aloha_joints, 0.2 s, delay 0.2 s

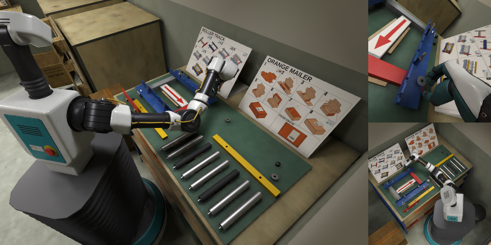R joints 50 49 72 70 -93 -46, 554 -510 65, 0 0 -100, 79 61 0, 21, tips 15 28 125, 24 66 126, 6 61 124, -10 40 65, -21 39 59. Torso joints 212. Base. Camera -328 -589 757, 66 20 -73, 22 -97 -6
[0.870, 0.863, 1.250, 1.213, -1.615, -0.795, 0.22, 0.015, 0.028, 0.125, 0.024, 0.066, 0.126, 0.006, 0.061, 0.124, -0.010, 0.040, 0.065, -0.021, 0.039, 0.059, 0.212, 0.000, 0.000, 0.000]

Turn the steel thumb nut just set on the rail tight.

[0.812, 0.866, 1.357, 1.229, -1.599, -0.718, 0.23, 0.015, 0.028, 0.125, 0.023, 0.065, 0.125, 0.006, 0.064, 0.125, -0.010, 0.040, 0.066, -0.021, 0.039, 0.059, 0.212, 0.000, 0.000, 0.000]
